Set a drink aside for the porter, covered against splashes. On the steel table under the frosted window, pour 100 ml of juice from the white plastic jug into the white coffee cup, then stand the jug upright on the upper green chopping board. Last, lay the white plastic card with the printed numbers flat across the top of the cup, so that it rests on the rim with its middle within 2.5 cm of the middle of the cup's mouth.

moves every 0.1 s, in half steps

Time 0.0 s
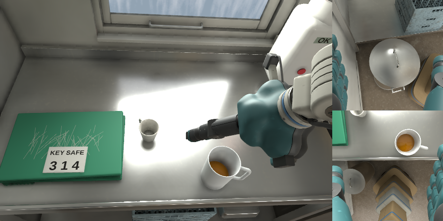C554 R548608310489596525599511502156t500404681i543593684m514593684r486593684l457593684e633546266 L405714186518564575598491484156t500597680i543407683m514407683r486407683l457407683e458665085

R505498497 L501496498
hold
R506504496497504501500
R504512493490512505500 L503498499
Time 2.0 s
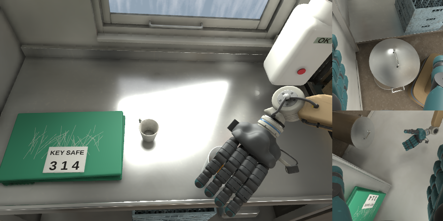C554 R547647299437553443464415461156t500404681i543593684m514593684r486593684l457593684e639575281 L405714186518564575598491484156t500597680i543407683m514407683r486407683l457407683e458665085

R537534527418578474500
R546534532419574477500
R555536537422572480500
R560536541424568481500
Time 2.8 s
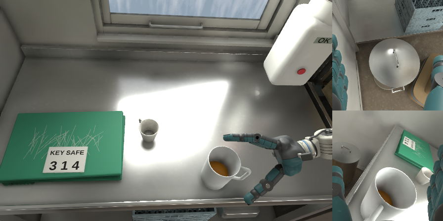C554 R573664319405526485476463590156t500404681i543593684m514593684r486593684l457593684e654590271 L405713186518564575598491484156t500597680i543407683m514407683r486407683l457407683e458665085

R571526526451544494500
R564522522460538499500
R558518517468532500500
R549514512475526500500
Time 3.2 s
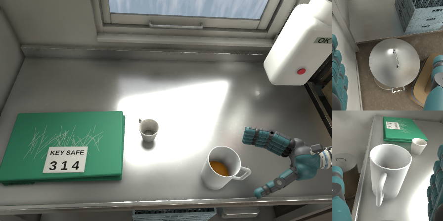C554 R588670325403525504502493600156t500404681i543593684m514593684r486593684l457593684e658593266 L405713186518564575598491484156t500597680i543407683m514407683r486407683l457407683e458665085

R536508506481518500500
R521502501490510499500
R509498499496504499500
hold
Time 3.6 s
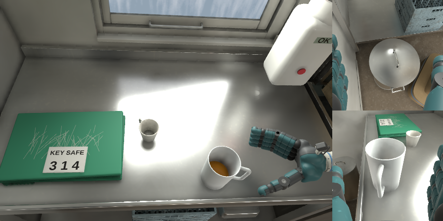C554 R592671326404526509509501600156t500404681i543593684m514593684r486593684l457593684e660592264 L405714186518564575598491484156t500597680i543407683m514407683r486407683l457407683e458665085

hold
hold
hold
hold
R498492493
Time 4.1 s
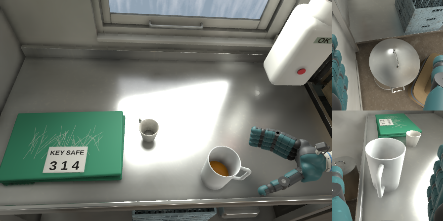C554 R592671326404526509509500600156t500404681i543593684m514593684r486593684l457593684e660592264 L405714186518564575598491484156t500597680i543407683m514407683r486407683l457407683e458665085

hold
hold
hold
R491506497t500501500i500499500m500499500r500499500l500499500
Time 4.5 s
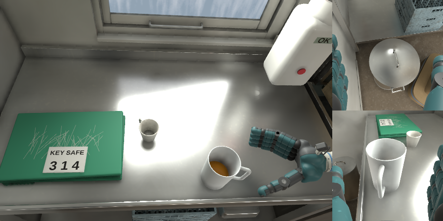C554 R591671325404526509509500600156t500404681i543593684m514593684r486593684l457593684e659591265 L405714186518564575598491484156t500597680i543407683m514407683r486407683l457407683e458665085

R478518497t500505500i500495500m500495500r500495500l500495500
R467532497
R458542499i500496500m500496500r500496500l500496500
R451546501t500503500i500496500m500496500r500496500l500496500
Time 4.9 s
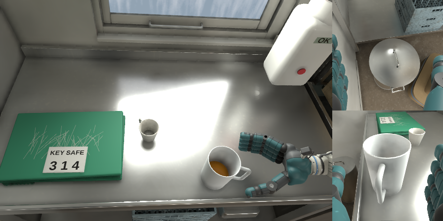C554 R583680325404525508509501600153t500409681i543587684m514587684r486587684l457587684e663605260 L405714186518564575598491484156t500597680i543407683m514407683r486407683l457407683e458665085

R449544502t500504500i500496500m500496500r500496500l500496500
R447538501i500496500m500496500r500496500l500496500
R449532502t500503499i500496499m500496499r500496499l500496499
R460524501t500503499i500496499m500496499r500496499l500496499
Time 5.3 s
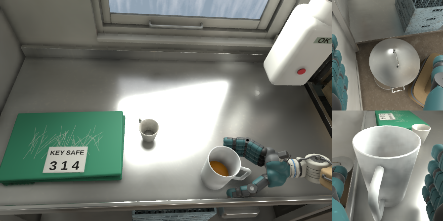C554 R572688326404525508509501600144t500413681i543583684m514583684r486583684l457583684e661623258 L405714186518564575598491484156t500597680i543407683m514407683r486407683l457407683e458665085

R470516501t500503500i500496500m500496500r500496500l500496500
R477510501t500504499i500495500m500495500r500495500l500495500
R482506498t500504499i500494500m500494500r500494500l500494500
R490502499t500504500i500495500m500495500r500495500l500495500
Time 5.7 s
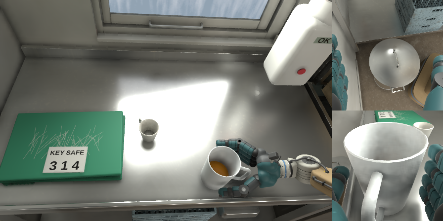C554 R566691327404526508509501600132t500418680i543576683m514576683r486576683l457576683e659629257 L405714186518564575598491484156t500597680i543407683m514407683r486407683l457407683e458665085

Rt500505500i500495500m500495500r500495500l500495500
Rt500505500i500495500m500495500r500495500l500495500
R501496496t500505500i500495500m500495500r500495500l500495500
Rt500505500i500495500m500495500r500495500l500495500
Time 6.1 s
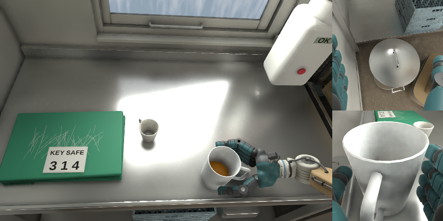C554 R566692327404526508509501600122t500423680i543570683m514570683r486570683l457570683e659630257 L405714186518564575598491484156t500597680i543407683m514407683r486407683l457407683e458665085

Rt500505500i500494500m500494500r500494500l500494500
Rt500505500i500494500m500494500r500494500l500494500
Rt500505500i500494500m500494500r500494500l500494500
Rt500505500i500494500m500494500r500494500l500494500
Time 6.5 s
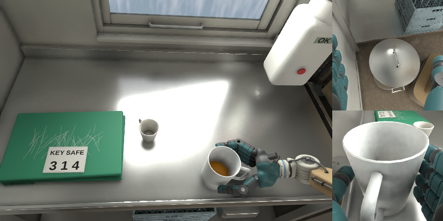C554 R566692327404526508509501600110t500428680i543563683m514563683r486563683l457563683e659630257 L405714186518564575598491484156t500597680i543407683m514407683r486407683l457407683e458665085

Rt500505500i500494500m500494500r500494500l500494500
Rt500505500i500494500m500494500r500494500l500494500
Rt500505500i500499500m500495500r500495500l500495500
Rt500505500i500501500m500495500r500495500l500495500
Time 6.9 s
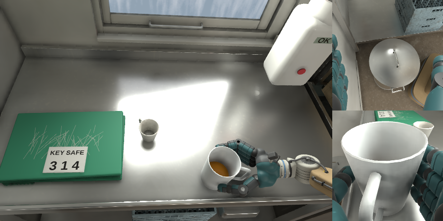C554 R566692327404526509509501600101t500432680i543558683m514558683r486558683l457558683e659630257 L405714186518564575598491484156t500597680i543407683m514407683r486407683l457407683e458665085

Rt500500501m500495500r500495500l500495500
hold
Rm500495500r500495500l500495500
Rt500500499m500495500r500495500l500495500
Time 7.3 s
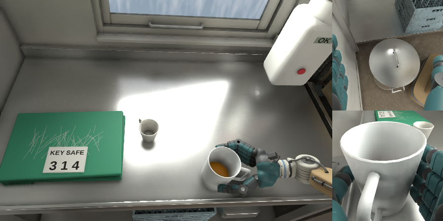C554 R566692327404526508509501600101t500430681i543557683m514557683r486557683l457557683e659630257 L405714186518564575598491484156t500597680i543407683m514407683r486407683l457407683e458665085

Rt500499500m500495500r500495500l500495500
Rm500495500r500495500l500495500
Rm500495500r500495500l500495500
Rm500495500r500495500l500495500
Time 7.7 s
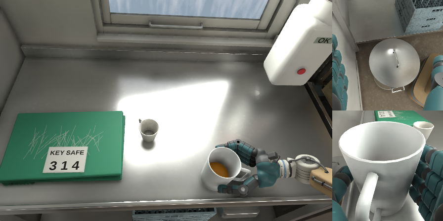C554 R566692327404526508509501600102t500428680i543556683m514556683r486556683l457556683e659630257 L405714186518564575598491484156t500597680i543407683m514407683r486407683l457407683e458665085

Rm500495500r500495500l500495500
Rt500505500i500498500m500498500r500498500l500498500
Rt500513501i500495500m500495500r500495500l500495500
Rt500521501i500492500m500492500r500492500l500492500
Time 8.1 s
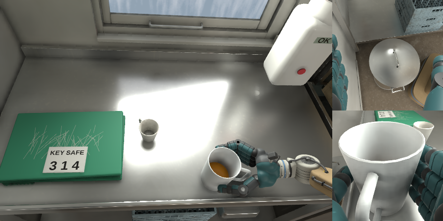C554 R566692327404526508509501600099t500430680i543555684m514555684r486555684l457555684e659630257 L405714186518564575598491484156t500597680i543407683m514407683r486407683l457407683e458665085

Rt500522501i500491500m500491500r500491500l500491500
Rt500522500i500490499m500490499r500490499l500490499
Rt500522500
Ri500490499
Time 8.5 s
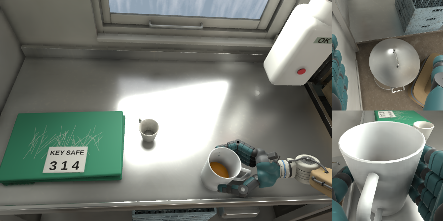C554 R566692327404526508509501600097t500431680i543554683m514554683r486554683l457554683e659630257 L405714186518564575598491484156t500597680i543407683m514407683r486407683l457407683e458665085

hold
hold
R503498499
hold
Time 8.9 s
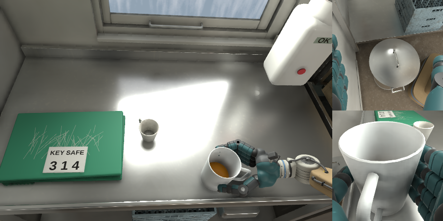C554 R566692327404526508509501600097t500431680i543554683m514554683r486554683l457554683e659630257 L405714186518564575598491484156t500597680i543407683m514407683r486407683l457407683e458665085

hold
R503484499
R500470500
R492452504504500499500
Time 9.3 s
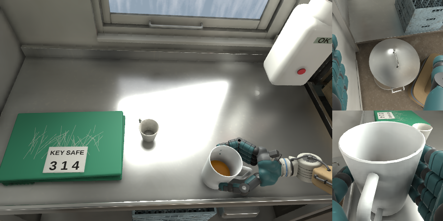C554 R566688328404526509509501600097t500431680i543554683m514554683r486554683l457554683e660626258 L405713186518564575598491484156t500597680i543407683m514407683r486407683l457407683e458665085

R484442516506500500500
R467450535511502499500
R451468557515504499500
R443482569517504499500
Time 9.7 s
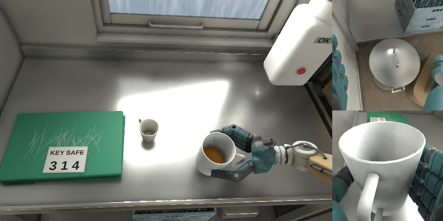C554 R558680338404527513511491599097t500431680i543554683m514554683r486554683l457554683e657622264 L405714186518564575598491484156t500597680i543407683m514407683r486407683l457407683e458665085

R442488573518504498500
R440490571518506498500
R440490571518508498500
R442490571518506498500
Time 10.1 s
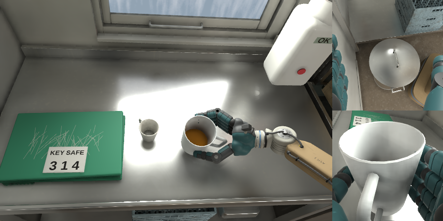C554 R545679354405526519514479597097t500431680i543554683m514554683r486554683l457554683e646635270 L405714186518564575598491484156t500597680i543407683m514407683r486407683l457407683e458665085

R442490571518506498500
R442490573518508496500
R440490573518508496500
R440490571518506498500
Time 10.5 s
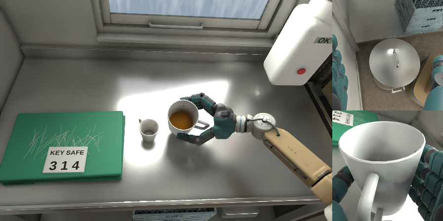C554 R532678371407525526516466593097t500431680i543554683m514554683r486554683l457554683e630645278 L405714186518564575598491484156t500597680i543407683m514407683r486407683l457407683e458665085

R440492571516506497500
R442492571518508496500
R440490571518508496500
R441492569523506495500
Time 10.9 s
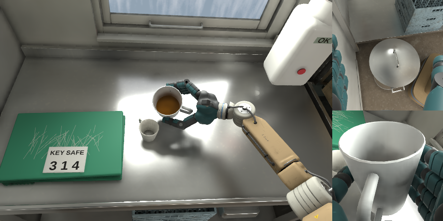C554 R519677387408523532519453586097t500431680i543554683m514554683r486554683l457554683e609648287 L405714186518564575598491484156t500597680i543407683m514407683r486407683l457407683e458665085

R443494563527506494500
R455500540528506492500
R470500515530504491500
R487502496532502492500
